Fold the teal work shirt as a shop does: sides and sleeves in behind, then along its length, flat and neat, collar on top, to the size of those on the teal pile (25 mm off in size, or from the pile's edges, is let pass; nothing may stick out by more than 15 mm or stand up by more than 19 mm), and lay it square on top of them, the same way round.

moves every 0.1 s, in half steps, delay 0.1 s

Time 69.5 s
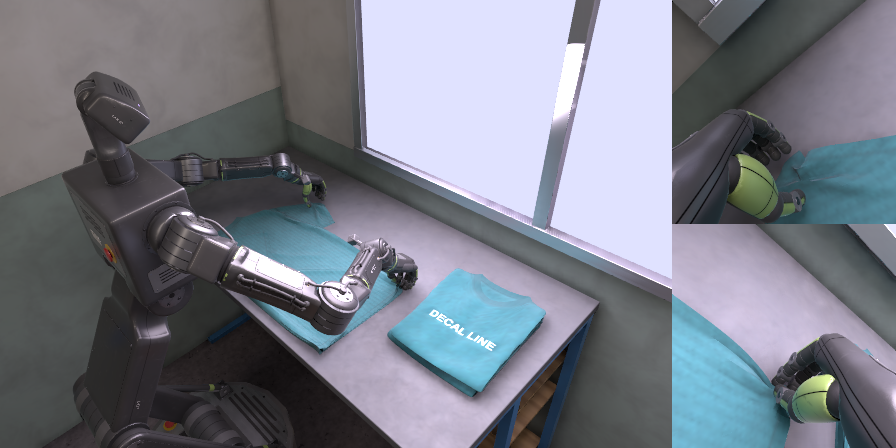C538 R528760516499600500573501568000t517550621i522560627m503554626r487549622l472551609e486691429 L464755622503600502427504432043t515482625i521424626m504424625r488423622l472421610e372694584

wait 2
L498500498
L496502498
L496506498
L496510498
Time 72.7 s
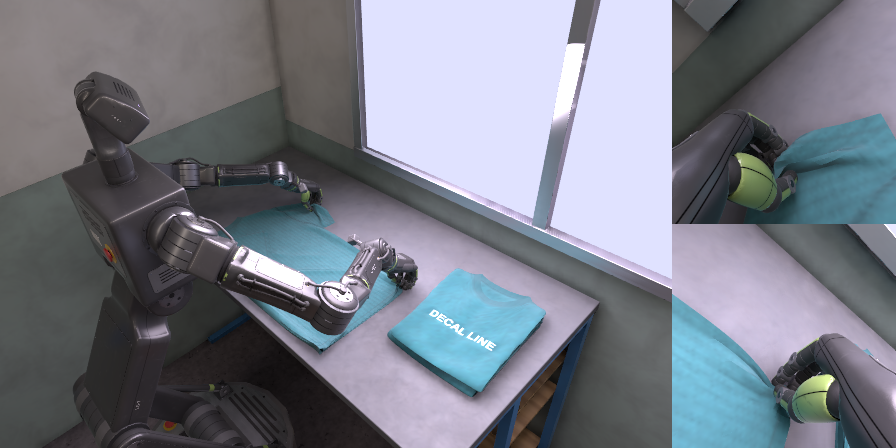C538 R528760516499600500573501568000t517550621i522560627m503554626r487549622l472551609e486691429 L461761619503600503427504432009t515461622i521439624m504436624r488439622l472436610e369697583

L496500498m500501500
L496500496t500498500m500501500r500501500
L494500497t500497500i500502500m500502500r500502500l500502500
L494500497
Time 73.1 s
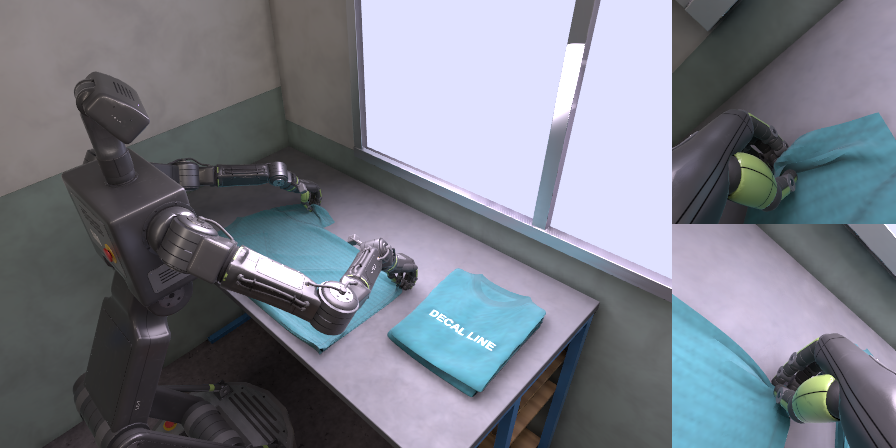C538 R528760516499600500573501568000t517550621i522560627m503554626r487549622l472551609e486691429 L461761618503600503427504432007t515460622i521440624m504437624r488439622l472438610e368698583

Li500503500m500502500r500502500
L496500496t501497499m500502500r500502500l500502500
Lt501496499i500504499m500502500r500502500
Lm500502500r500502500
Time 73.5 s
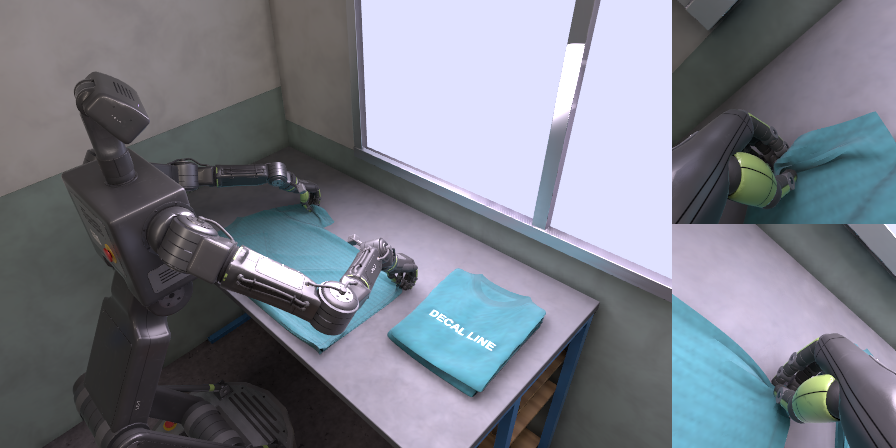C538 R528760516499600500573501568000t517550621i522560627m503554626r487549622l472551609e486691429 L460761618503600503427504432004t515459622i521441624m504439624r488442622l472440610e367698583

Ll500501500
Li500504499m500502500
Lt500495498r500501500l500501500
hold
Ll501501500
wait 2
R498496500 L498496498
R498494500 L498488498
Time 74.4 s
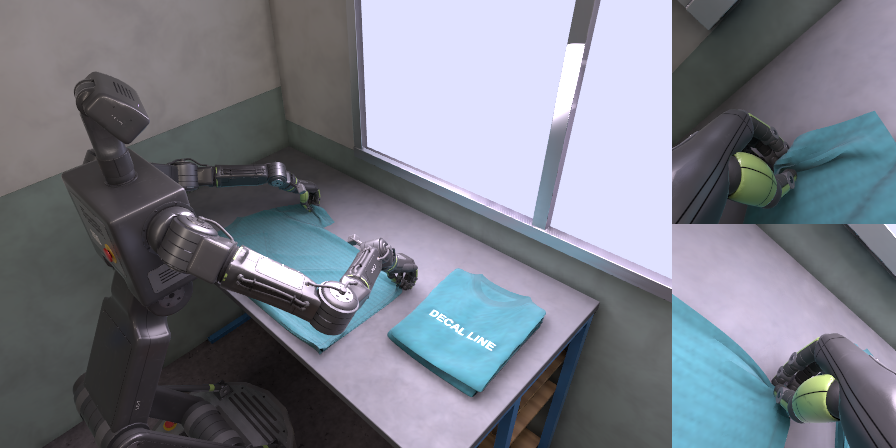C538 R528760516499600500573501568000t517550621i522560627m503554626r487549622l472551609e486691429 L460761618503600503427504432002t516459622i521442624m504441624r488444622l473443610e367698583

R498490500 L498480498
R496484498500500498500 L496470498
R496482498 L494464497
R496480498 L491460495
